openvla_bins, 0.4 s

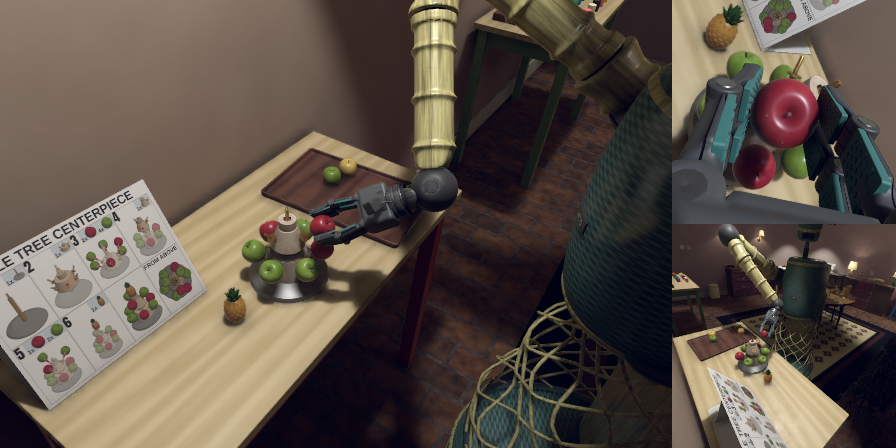R -23 5 1050, -90 31 31, -19 -91 36, 44. Camera 866, 3 -76 -65

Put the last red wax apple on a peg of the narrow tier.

122 129 138 130 127 129 78
